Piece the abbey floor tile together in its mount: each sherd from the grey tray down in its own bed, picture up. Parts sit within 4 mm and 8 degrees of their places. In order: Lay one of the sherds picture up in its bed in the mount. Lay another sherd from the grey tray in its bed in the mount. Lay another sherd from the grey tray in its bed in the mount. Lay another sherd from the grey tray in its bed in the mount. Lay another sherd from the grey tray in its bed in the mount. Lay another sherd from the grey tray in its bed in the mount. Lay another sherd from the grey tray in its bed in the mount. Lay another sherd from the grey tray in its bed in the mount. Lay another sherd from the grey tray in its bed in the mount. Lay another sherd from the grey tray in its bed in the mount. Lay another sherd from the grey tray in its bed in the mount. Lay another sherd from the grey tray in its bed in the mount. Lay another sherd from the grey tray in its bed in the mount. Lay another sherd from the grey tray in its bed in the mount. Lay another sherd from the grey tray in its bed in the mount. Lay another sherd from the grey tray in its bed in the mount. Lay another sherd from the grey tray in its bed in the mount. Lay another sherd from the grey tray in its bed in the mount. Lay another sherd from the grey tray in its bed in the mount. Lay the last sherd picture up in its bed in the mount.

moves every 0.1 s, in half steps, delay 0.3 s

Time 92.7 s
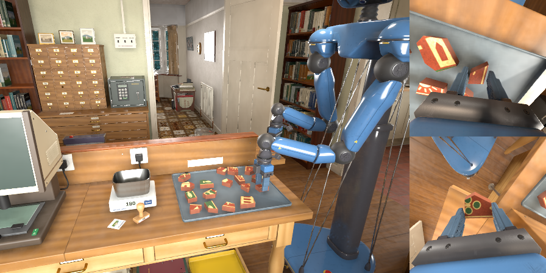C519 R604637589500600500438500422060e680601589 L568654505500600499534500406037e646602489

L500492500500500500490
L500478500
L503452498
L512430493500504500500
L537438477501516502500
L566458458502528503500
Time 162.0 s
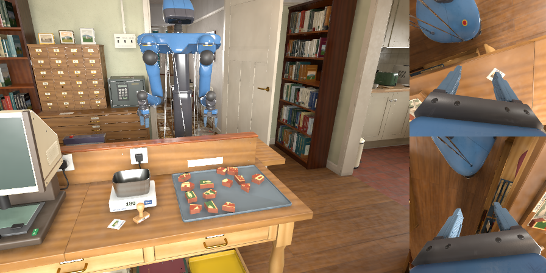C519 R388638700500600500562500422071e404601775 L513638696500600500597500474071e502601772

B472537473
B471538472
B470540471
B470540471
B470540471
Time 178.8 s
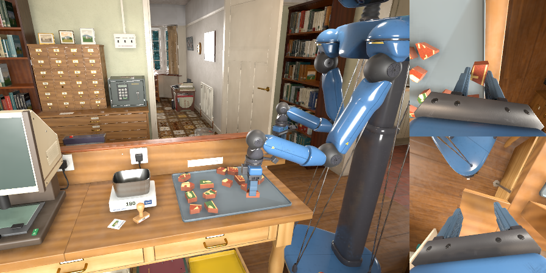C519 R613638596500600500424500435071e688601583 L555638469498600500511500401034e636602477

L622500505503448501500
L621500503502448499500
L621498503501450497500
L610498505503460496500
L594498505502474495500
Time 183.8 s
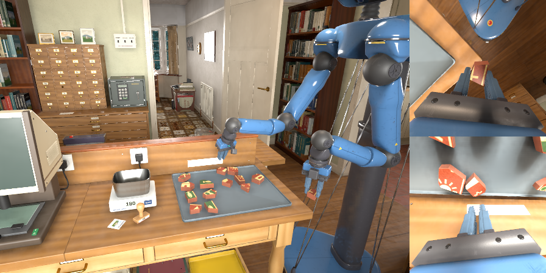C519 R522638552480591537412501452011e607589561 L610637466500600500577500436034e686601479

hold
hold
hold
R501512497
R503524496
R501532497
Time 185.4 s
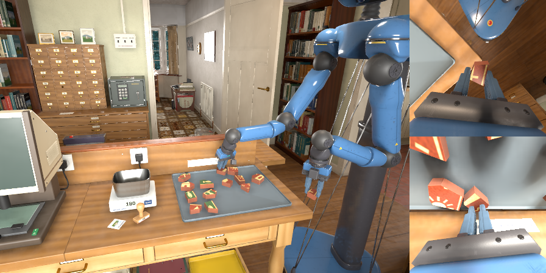C519 R522650551480590537412500452011e607588561 L610637466500600500577500436034e686601479

R495502466
R494502464
R494502464
R494502469
R496502472
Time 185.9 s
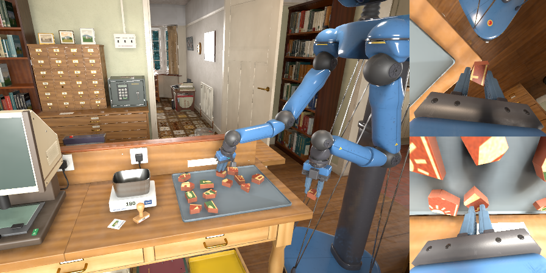C519 R521650544480590537412500452011e604585557 L610637466500600500577500436034e686601479

R495502480
R498502488
hold
hold
hold
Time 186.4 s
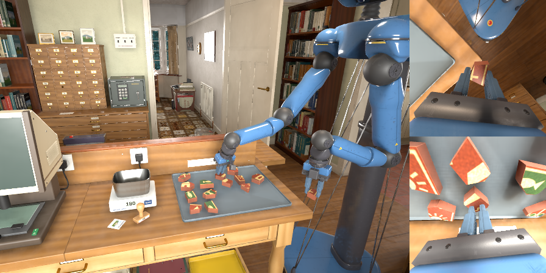C519 R519650537480590537412500452011e600579552 L610637466500600500577500436034e686601479

R500492500500500500540
R500480500497496499540
R499468498490484494540
R500462496479470487540
R503464494471458477540
R505472493470450471534
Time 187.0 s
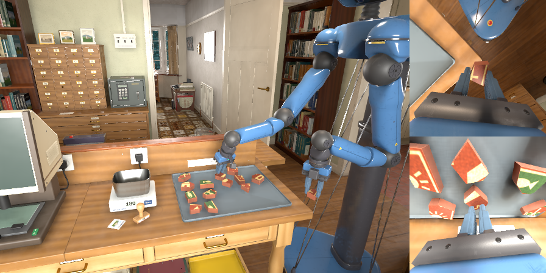C519 R519648536479591535414500449011e601580552 L610638466500600500577500436034e686601479

R503484498472450470500
R502492503477456472500
R503510505488472482500
R502522503495488491500
R501520502
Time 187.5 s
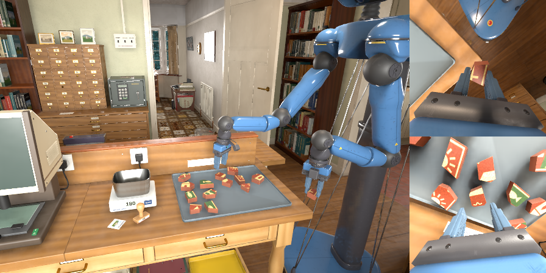C519 R520641535494600504442500419055e599582560 L610637466500600500577500436034e686601479

R498510501
hold
hold
hold
hold
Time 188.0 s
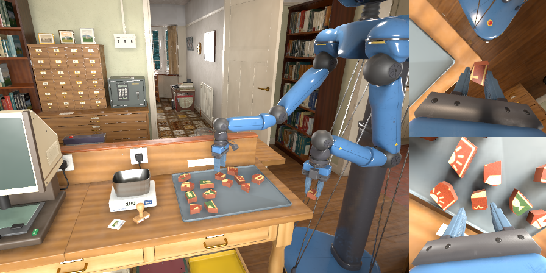C519 R520644535500600500450500414055e595579561 L610637466500600500577500436034e686601479

hold
R503508496
R502516495
R501522493
R501526493
R503528496
R502526499
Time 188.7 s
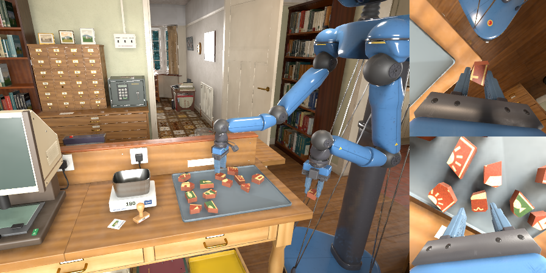C519 R520647535500600500449500414055e595579561 L610637466500600500577500436034e686601479

R500520500
R500512500
R500506500
hold
hold
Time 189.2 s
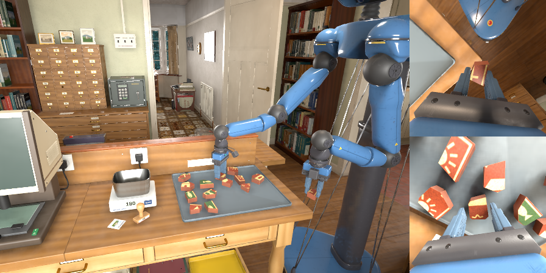C519 R521654534500600500449500414055e594577560 L610637466500600500577500436034e686601479

hold
R500500500500500500460
R500500500500500500460
R500498500500500500460
hold
R500500500500500500460
R500500500500500500490
R500496500500500500490
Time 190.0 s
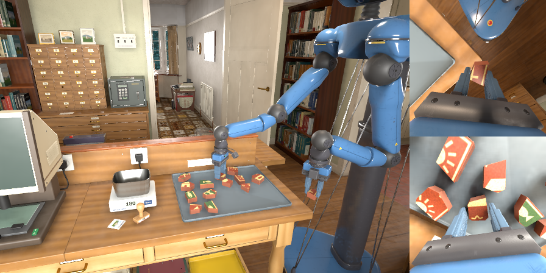C519 R520654534500600500449500414042e594577560 L610637466500600500577500436034e686601479

R500486500500500500490
R503462501
R508432502
R524418507
R551420513
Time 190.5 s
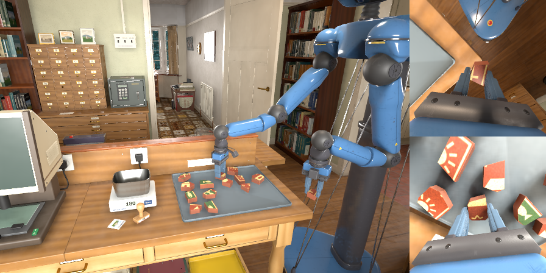C519 R521650534500600500449500414042e595579560 L610637466500600500577500436034e686601479

R572430517498500501500
R581444519496500509500
R585456521494500517500
R595466527492500518500
R605472533492500518500
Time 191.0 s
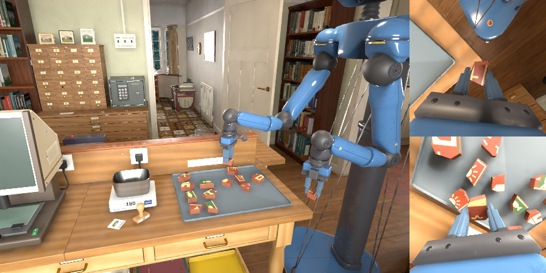C519 R532632537498600499449498414042e605588564 L610637466500600500577500436034e686601479

R609482540494500515500
R609492547498498508500
R608500554502486503500
R605508560506472503500
R601516570510464501500
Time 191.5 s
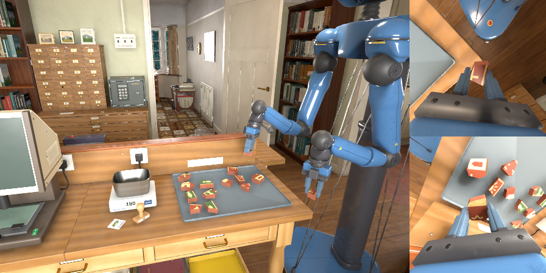C519 R560624545481598492451484414042e634603574 L610637466500600500577500436034e686601479

R596522577512462498500
R590526583515460494500
R586530587516458491500
R579532591514458488500
R572534595513460486500
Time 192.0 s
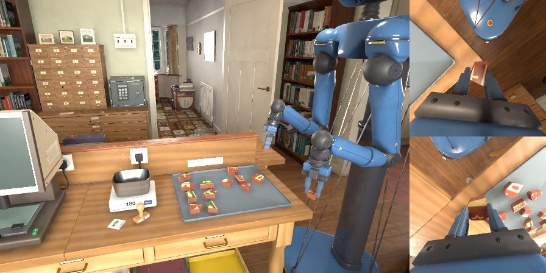C519 R587627564482598494478490403042e664605584 L610637466500600500577500436034e686601479

R558532587510470485500
R543528572506482485500
R526518547502490487500
R513510523501496490500
R502504508
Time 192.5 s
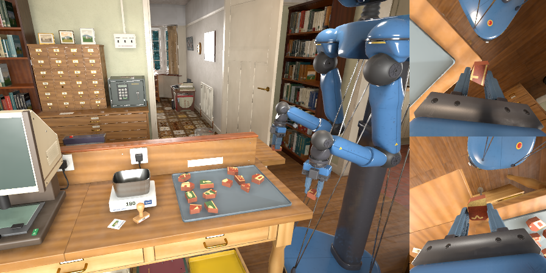C519 R606635587494600499511500401042e685601580 L610637466500600500577500436034e686601479

hold
hold
hold
B499498501
B497494503
B495489505
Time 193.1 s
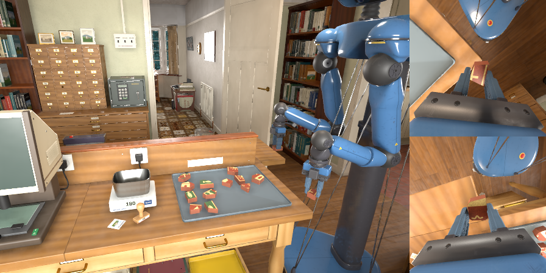C519 R609637592500600500513500401042e684601576 L610637466500600500577500436034e686601479

B493483507
B490478509
B488473511
B486470513
B484466515
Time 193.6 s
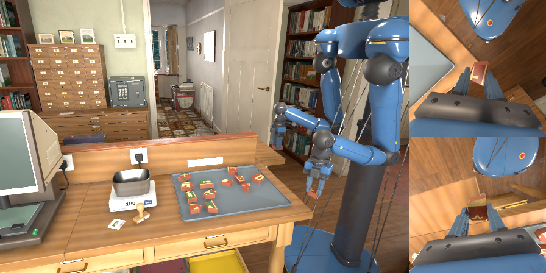C519 R610637596500600500515500401042e685601581 L613638470500600500578500438034e688601484

B483463517
B482460518
B481458518
B480456519
B480454520
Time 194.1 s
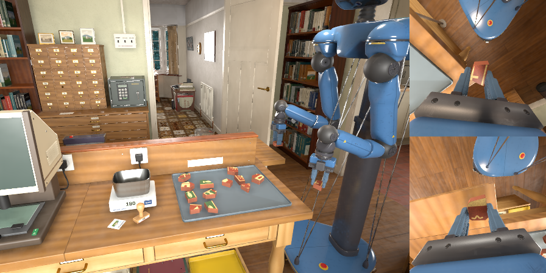C519 R615637612500600500521500402042e691601603 L626637487500600500582500443034e701601507

B480453520
B479454519
B479455519
B480456519
B482458519
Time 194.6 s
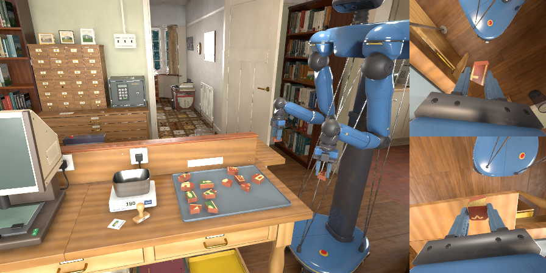C519 R619637631500600500528500404042e695601624 L639637507500600500586500448034e711601529

B482460518
B483463516
B485466515
B487470513
B488474511
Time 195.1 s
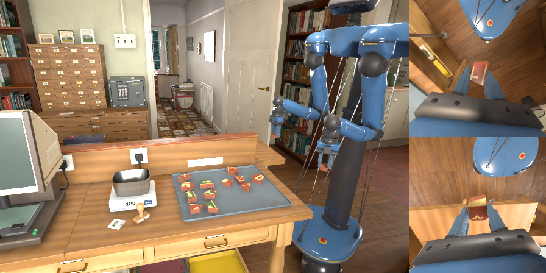C519 R622637651500600500535500406042e698601650 L651637528500600500589500455034e721601555

B490479509
B492484507
B495489505
B497494503
B499497501
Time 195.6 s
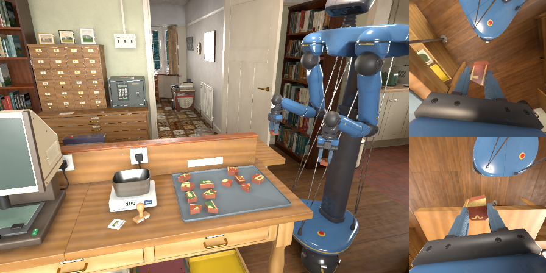C519 R623637663500600500539500408042e699601666 L657637542500600499591500459034e726601573

B500496501
B500492502
B499487504
B498482506
B497478507
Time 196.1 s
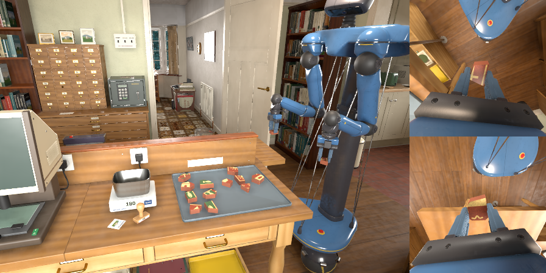C519 R623637665500600500540500408042e699601670 L658638544500600500591500459034e727601577

B497474508
B497470509
B497466510
B497463511
B497460513
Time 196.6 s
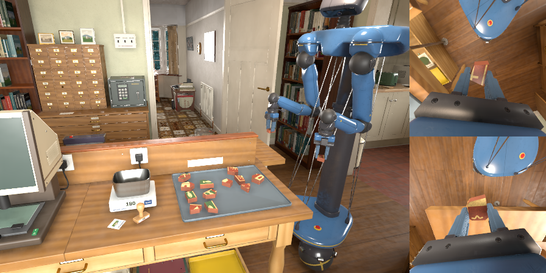C519 R619637676500600500542500409042e695601684 L658637556500600500593500462034e726601592

B496456514
B496453514
B496451515
B496449516
B496447517
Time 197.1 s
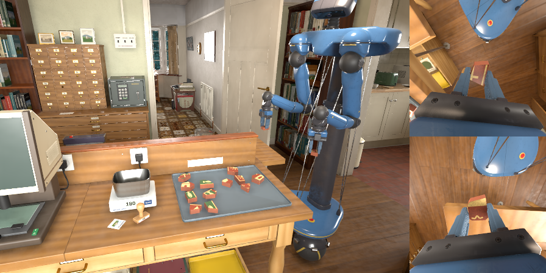C519 R613637692500600500546500411042e689601701 L657638574500600500594500466034e724601610

B495445517
B495444517
B495444517
B496444518
B496443518
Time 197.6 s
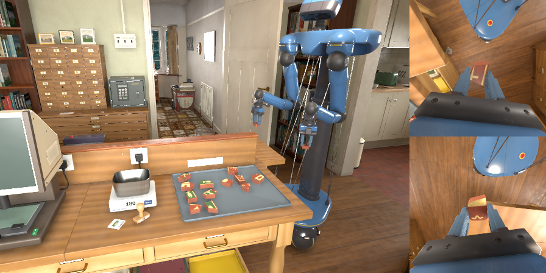C519 R602637715500600500552500414042e679601728 L654638600500600500596500472034e719601639

B495443518
B495444517
B496445517
B496446517
B495448516
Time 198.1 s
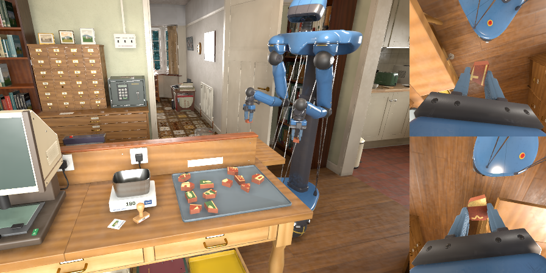C519 R590637738500600500557500418042e665601756 L649637627500600500598500479034e711601671

B495450515
B496452515
B497455514
B497458513
B497461512
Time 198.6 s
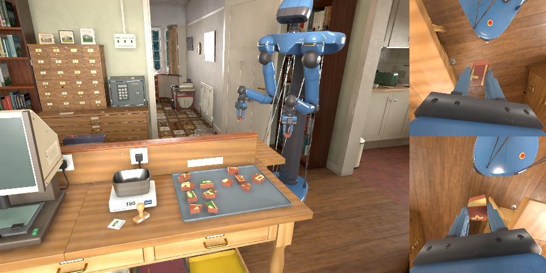C519 R577637760500600500562500422042e651601783 L642637652500600500599500485034e702601700

B497465511
B497469510
B497473508
R502498499 B497477507
B498480506
